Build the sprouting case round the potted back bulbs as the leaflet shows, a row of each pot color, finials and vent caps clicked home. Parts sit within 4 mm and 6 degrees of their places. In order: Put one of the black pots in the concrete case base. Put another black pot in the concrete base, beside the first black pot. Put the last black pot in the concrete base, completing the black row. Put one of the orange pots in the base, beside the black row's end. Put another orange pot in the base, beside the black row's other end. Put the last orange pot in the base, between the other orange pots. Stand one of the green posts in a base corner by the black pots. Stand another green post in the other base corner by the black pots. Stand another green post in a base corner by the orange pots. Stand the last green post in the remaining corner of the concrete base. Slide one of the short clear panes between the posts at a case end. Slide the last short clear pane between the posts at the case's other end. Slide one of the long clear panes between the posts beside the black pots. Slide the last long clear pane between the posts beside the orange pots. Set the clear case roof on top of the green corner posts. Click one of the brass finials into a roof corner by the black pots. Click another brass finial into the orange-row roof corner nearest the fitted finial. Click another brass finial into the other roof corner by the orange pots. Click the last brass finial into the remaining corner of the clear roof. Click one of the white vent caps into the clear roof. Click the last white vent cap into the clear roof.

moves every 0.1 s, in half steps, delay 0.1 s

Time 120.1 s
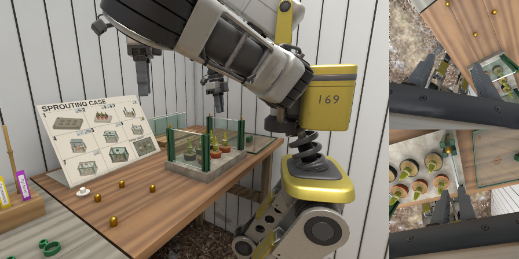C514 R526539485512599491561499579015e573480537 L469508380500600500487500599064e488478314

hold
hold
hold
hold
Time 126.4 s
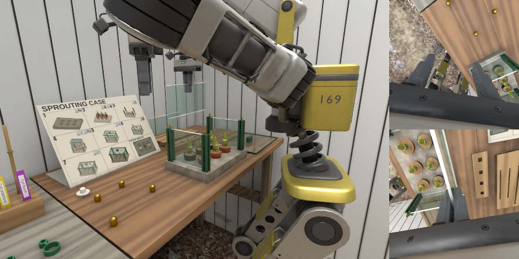C514 R491516478500600500421500561003e547465524 L469509380500600500487500599064e488478314

R508514477
R503514492
hold
hold
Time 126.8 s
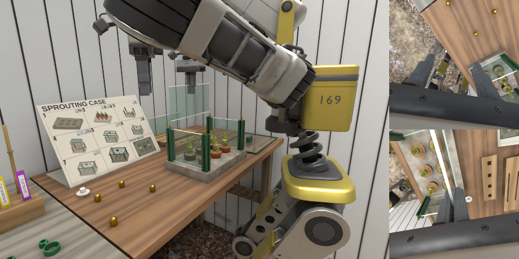C514 R494517471500600500421500561003e545464522 L469509380500600500487500599064e488478314

hold
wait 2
R498500501
hold
hold
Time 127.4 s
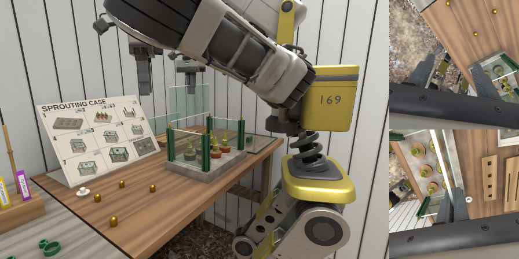C514 R494517471500600500421500561003e545464522 L469509380500600500487500599064e488478314

hold
R500500500
R500502500
R500506500
R500508500
R500508500
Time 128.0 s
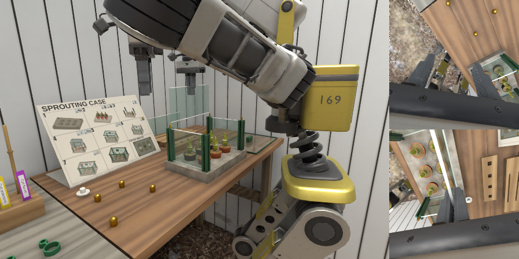C514 R494519471500600500421500561003e545464522 L469509380500600500487500599064e488478314

R500508500
R500508500
R502510499
R502510499500498500500
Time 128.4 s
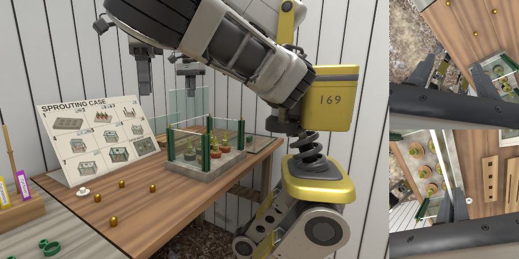C514 R494521471500600500421500561003e544465522 L469509380500600500487500599064e488478314

R500508500
R500508500
R500510500
R500508500
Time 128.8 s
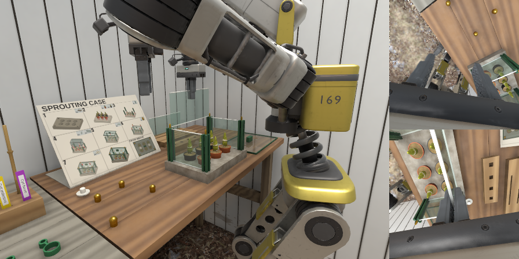C514 R494522471500600500420500560003e544466523 L469509380500600500487500599064e488478314

R500506500
R500504500
hold
hold
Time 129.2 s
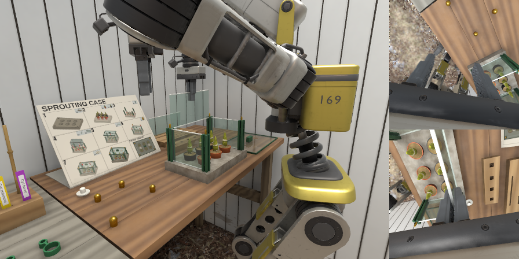C514 R494524471500600500420500560003e544466523 L469509380500600500487500599064e488478314

hold
R500512500
R500526500
R500546500
R500562500e489516505
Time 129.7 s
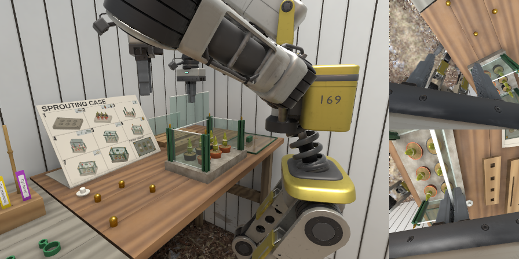C514 R494527471500600500420500560003e543467523 L469509380500600500487500599064e488478314

R500568500
R500568500
R500568500
R500566500
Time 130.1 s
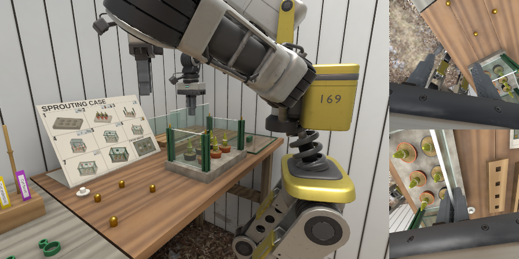C514 R494541471500600500420500560003e540472524 L469509380500600500487500599064e488478314

R500554500
R500538500
R502524499
R500514500
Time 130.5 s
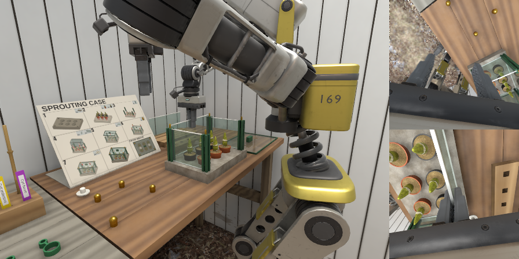C514 R494553471500600500420500560003e537478525 L469509380500600500487500599064e488478314

R500506500
R500502500
hold
hold
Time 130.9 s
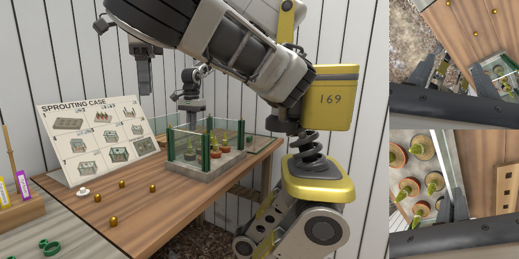C514 R494555471500600500420500560003e537478525 L469509380500600500487500599064e488478314

R500500500500500500511
hold
hold
hold
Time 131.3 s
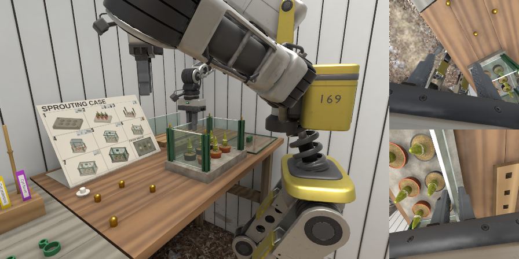C514 R494555471500600500420500560014e537478525 L469509380500600500487500599064e488478314

R500496500
R500484500
R500468500e509480496
R500452500
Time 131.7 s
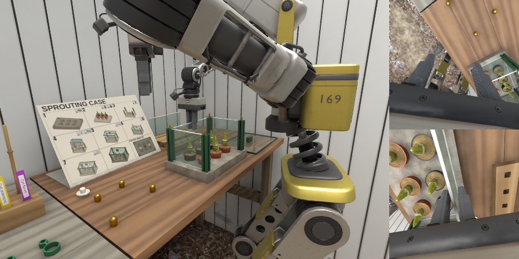C514 R494551471500600500420500560014e538476524 L469509380500600500486500599064e488478314

R498442505502500499500
R490450528503500497500
R480466554507500495500
R468480588508500494500
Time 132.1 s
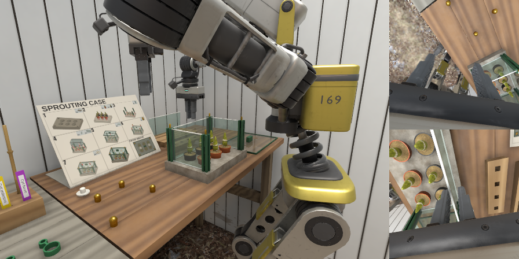C514 R492542475501600501420500560014e541473525 L469508379500600500487500599064e488478314

R460492611509502492500
R456500621511502491500e503510507
R453502625514500492503e496504500
R454502626514498492500
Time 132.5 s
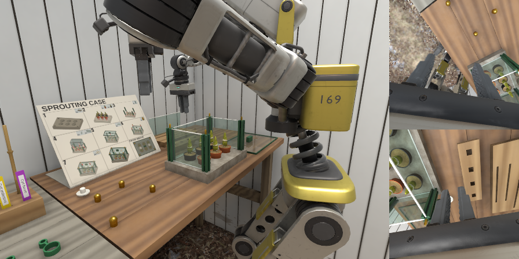C514 R484540498507599508421500561017e543475527 L469508380500600500487500599064e488478314

R454504626512500493503
R454504626512500493500
R453504625512500493503
R456510615512500493500
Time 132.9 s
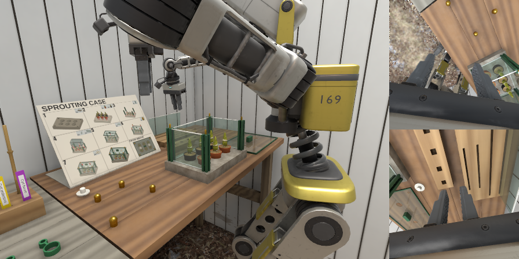C514 R473541528514598517421501561023e537479525 L469509380500600500487500599064e488478314

R462518599512500493500
R475524568511498495500
R485526537
R493516514504500500500
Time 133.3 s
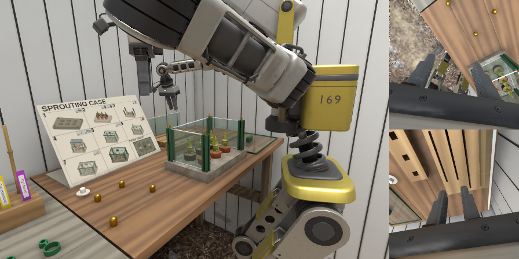C514 R468544543518596522421501561023e529484521 L469509380500600500487500599064e488478314

R497506503
hold
hold
R500500500
R501500502 B500500501
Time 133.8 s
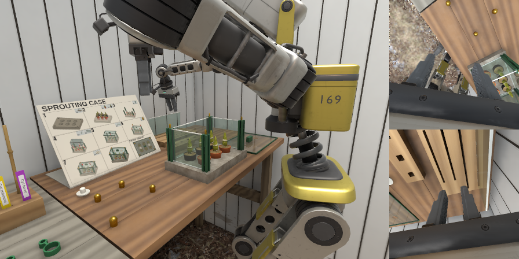C514 R467546544518595524421500561023e528485520 L469509380500600500487500599064e488478314

L501500497 B499500503
R502500504 B499500504
R502500506 L502500495500498500500 B498500505
R503500507500502500500 B498500506
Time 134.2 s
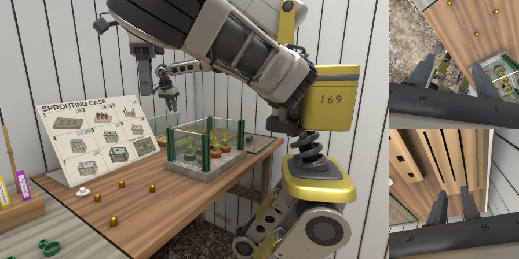C514 R467546544518595524420500560023e528485520 L470509378500600500486500599064e489478313

R506500508 L502500495 B498500508
R506500510500502500500 L502500495 B498500509
R507500512500504500500 L500500496500498500500 B497500511
R510500515 L500500496 B497500512
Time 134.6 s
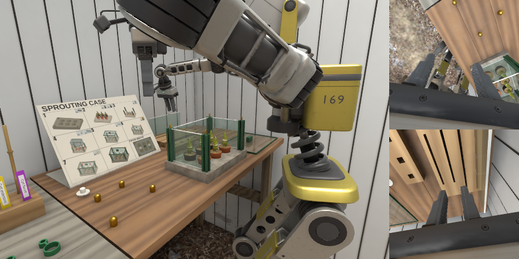C514 R465546543517596524420500560023e527485519 L472509374500600500482500598064e493478311

R513500516500504500500 L502500495 B496500513
R513500518500504500500 B496500514
R516500520500506500500 L501500497500498500500 B496500515
R519498523500506500500 L501500497 B496500516
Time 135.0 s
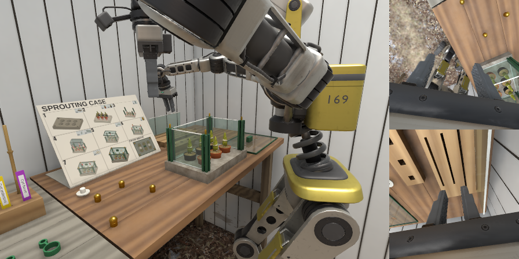C514 R464546542517596524419500559023e526486519 L476509368500600500476500597064e500479305

R519500525500506500500 L501500497 B495500517
R519500527500506500500 L503500495 B495500518
R521500527500506500500 B495500519
R521498529500506500500 L501500498500498500500 B495500520
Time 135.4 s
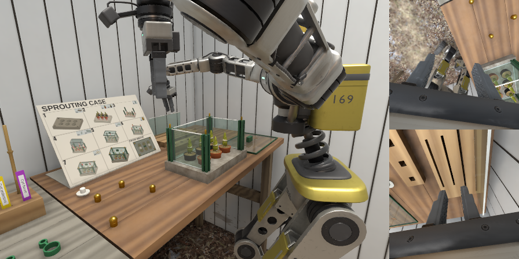C514 R463546541517596524419500558023e525486518 L481509362500600500471500596064e509479301

R523500531500508500500 L501500498 B494500521
R525500533500508500500 B494500522
R527500535500508500500 L501498498 B494500522
R528500535500508500500e520492516 B494499522
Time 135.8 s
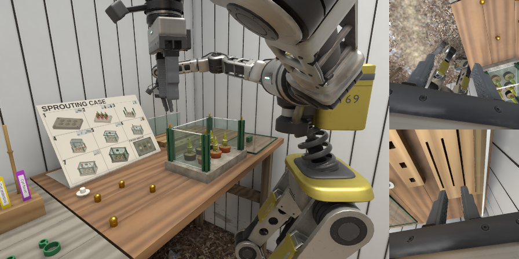C514 R462546540517596524418500558023e524486518 L487509355500600500464500593064e518479296

R530500535500508500500 L500500498 B493499523
R530500537500510500500 L502500498 B493500524
R529500538500510500500 L501500496500498500500 B493500524
R528500536500510500500 B494500525
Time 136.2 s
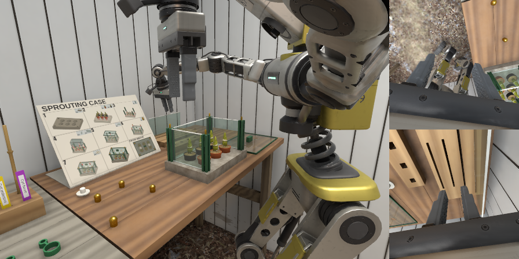C514 R462546540517596524418500558023e524485518 L493508349500600500458500591064e527479292

R530500538500510500500 L500500500 B494500525
R531500541500510498500 L502500500 B493500525
R534500541500510498500 B493500525
R534500541500510500500 B493500525
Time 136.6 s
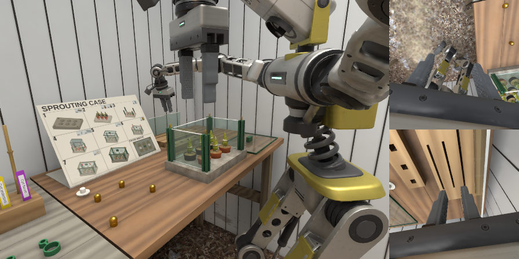C514 R461546539517596524418500558023e523486518 L500509342500600500451500587064e539479288

R533500542502510500500 B493500525
R532500541502510500500 B493500525
R533500541500510500500 B493500525
R532500542500508500500 B493500525
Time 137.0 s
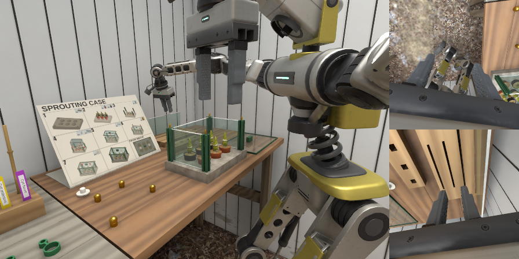C514 R461546539517595524418500558023e523486518 L509508336500600500444500583064e551479285

R534500540500508500500 B493499525
R533500539500510500500 L498500502 B494499524
R532500542500510500500 B494500523
R531500540500510500500 B494500523
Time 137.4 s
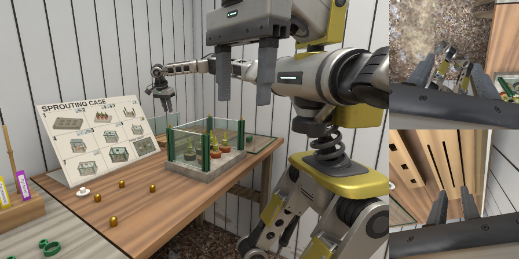C514 R461546539517596524418500557023e524487518 L517508331500600500439500579064e563479284

R533500537500510500500 B494500523
R532500537500510500500 L500500500 B494500522
R530500538500508500500 L498500502500502500500 B494500521
R529500536500508500500 L498500502 B494500520
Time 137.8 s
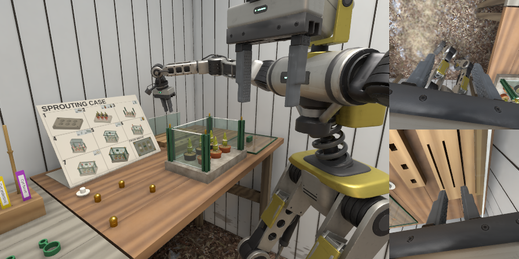C514 R462546539517596524418500558023e524489519 L524509327500600500433500575064e574479283

R529500535500508500500 L497500504 B495500519
R529502533500508500500 B495500518
R526500533500508500500 L498500502 B495500518
R524500531500508500500 L498500502 B495500517
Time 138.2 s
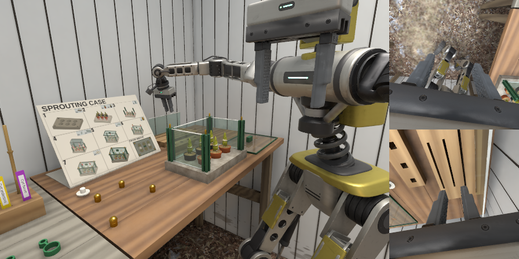C514 R463546540517596524418500558023e525491519 L531509324500600500429500571064e585479282

R522500529502508498500 L498500502500502500500 B496500516
R523500528500506498500 L496500501 B496500514
R523500526500506500500 L495500503 B497500513
R522500526500506500500 L497500503 B497500512
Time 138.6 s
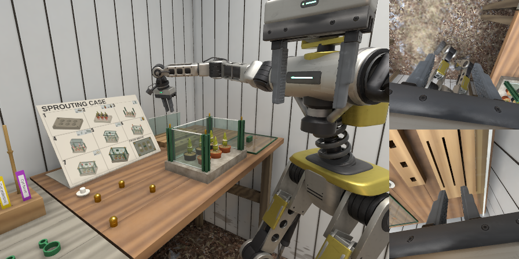C514 R463546540517596524419500558023e525492519 L536509322500600500427500569064e590479283

R519500521500506500500 L497500503 B497500511
R517500521 L498500501500502500500 B497500510
R516500519500504500500 L498500501 B498500509
R514500516500504500500 L495500503 B498500507
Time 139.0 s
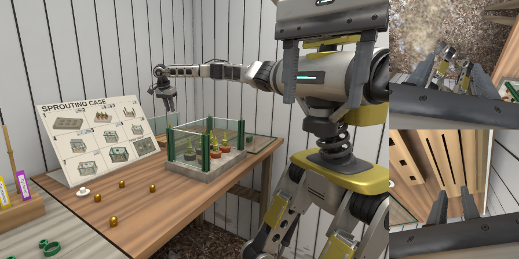C514 R464546541517596524419500559023e526495520 L539508321500600500425500567064e595479283

R513500514500504500500 L495500503 B498500506
R513500514500504500500 L497500503500502500500 B499500504
R509500511 L497500503 B499500503
R506500508 L495500503
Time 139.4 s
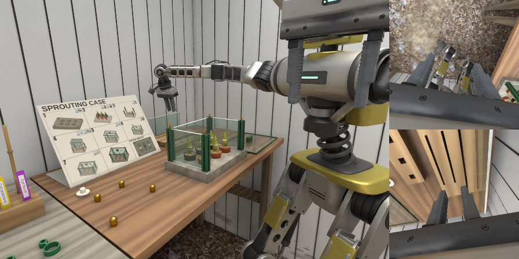C514 R465546543518596523420500560023e527496521 L540509321500600500425500566064e597478284

R510500509500502500500 L497500503
R514500510 L498500501 B501500501
R512502510500502500500 B502500503
R508500507 L501500498 B502500505
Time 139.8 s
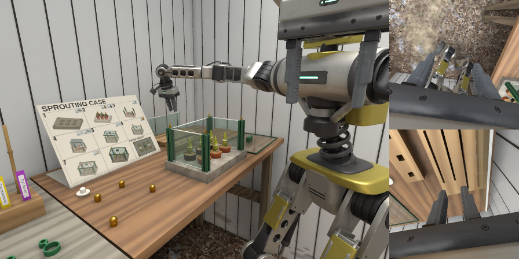C514 R467546544518596523420500560023e529497521 L540508321500600500425500566064e596478284

R512500508 L505500497 B503500506
R515500511500502500500 L505500497 B504500507
R519500514500504500500 L503500497 B505500508
R524500516 L503500497500498500500 B505500510
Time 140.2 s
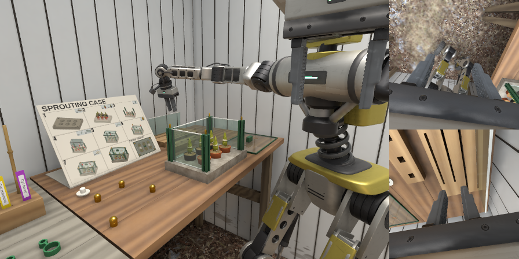C514 R466546543517596523420500560023e528499521 L541509319500600500424500565064e598478283

R527500520500502500500 L505500497 B506500512
R530500523500504500500 L505500498 B507500513
R534500525501506498500 L503500499 B507500513
R537500528501506498500e525534507 L503500499 B508500514
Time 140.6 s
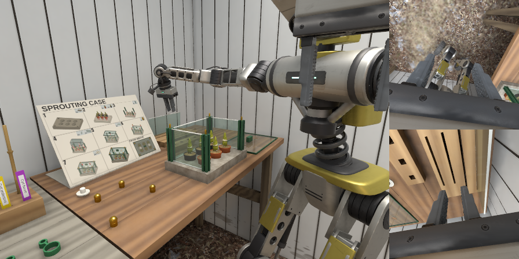C514 R465546542517596523420500559023e526503520 L542509316500600500421500561064e601479282

R539500532500504500500e526534510 L503500499500498500500 B508500515
R540502530500504500500 L501500498 B509500515
R545502533501506498500e530518512 L503500499 B509500516
R546500536500508500500e538510513 L503500499 B509500516
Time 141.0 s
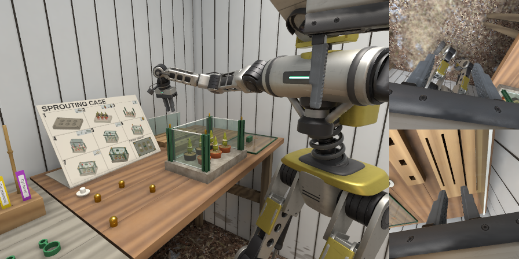C514 R464546541517596524419500559023e524510518 L544509312500600500418500557064e603479281

R545500537500506500500e538506514 B508500516
R546500535500506500500e534506513 B509500516
R545500536501506498500e534504511 B509500517
R545500537503506499500 L501500498 B509500516
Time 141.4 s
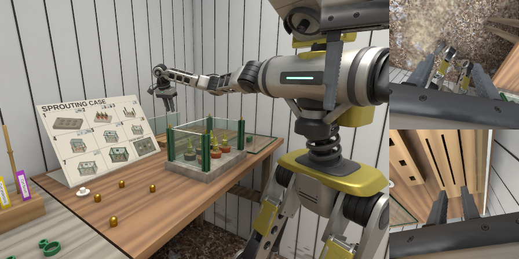C514 R464546541517596524419500559023e523512515 L546508307500600500415500552064e607479279

R545500535500506500500 B508500516
R546500537500508500500 L500500500 B508501515
R543500534500506500500 L497500501 B508501514
R542500531500506500500 L497500501 B507500513
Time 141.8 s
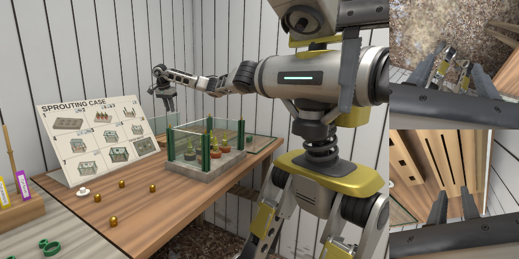C514 R464546541517596524419500559023e522514513 L547509304500600500413500549064e610479279

R539500533500506500500 L496500503 B507500512
R535500531501506498500 B506500511
R532500525501506498500 L496500502500502500500 B506500510
R528500523500504500500 L497500501 B505500509
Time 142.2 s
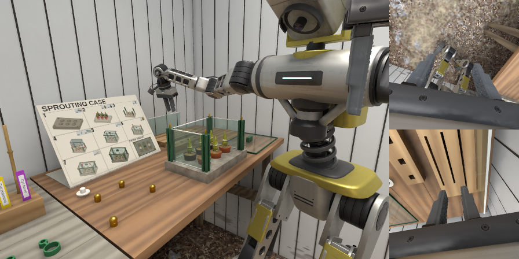C514 R465546542518596524420500560023e521515511 L548509301500600500411500546064e611479278

R526502522500504500500 L496500502 B504500507
R524500519 L495500501 B503500506
R520500514500502500500 L495500501500502500500 B502500505
R514500511500502500500 L495500501
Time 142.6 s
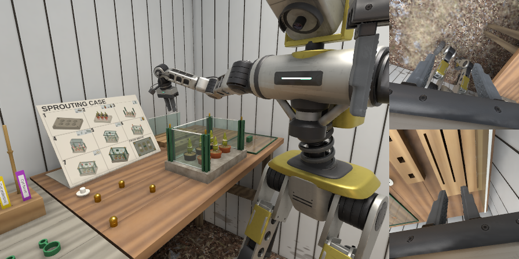C514 R466546543518596524420500560023e522515509 L547509300500600500411500545064e611479278

R511500509 L496500502
R507500507500502500500 L496500502500502500500
R505500503
R503500502 L497500501
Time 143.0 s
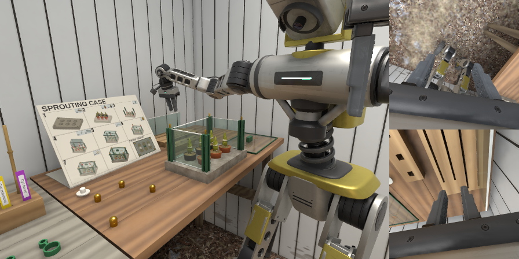C514 R467546544518596523421500561023e523515509 L547509300500600500411500546064e611478278

hold
hold
hold
R489502507
R475506518e477474500
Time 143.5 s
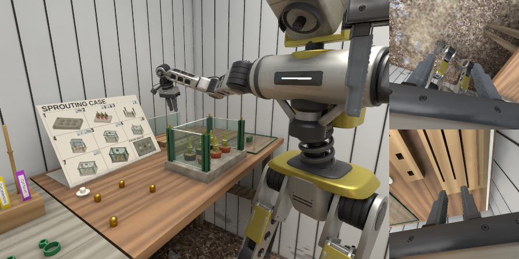C514 R468546545518596523421500561023e523515509 L547509300500600500411500546064e611478278

R454510533e455450496
R441516543
R445524539
R463534529
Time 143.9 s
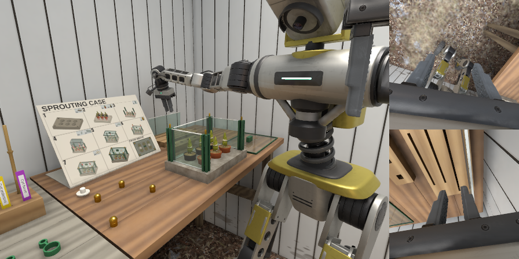C514 R459548551518596523421501561023e513507508 L547509300500600500411500546064e611478278

R486546519
R499554513
R502548508
R501532506
